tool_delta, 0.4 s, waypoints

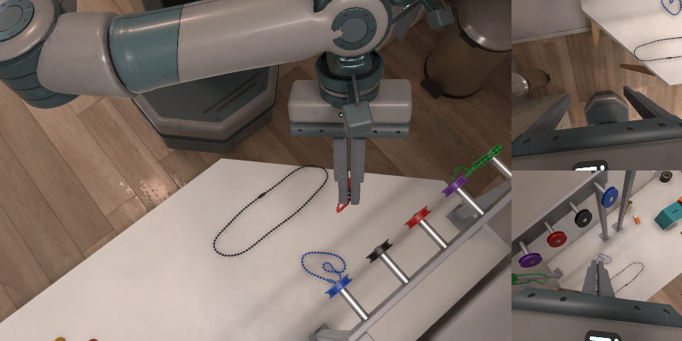R 122 594 168, 14 89 -44, -97 21 11, 3. L 204 719 464, 0 100 0, -78 0 -63, 128. Camera 889, -1 95 32, 100 1 0

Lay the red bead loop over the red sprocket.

R541475434495501550503 L500500500500500500500
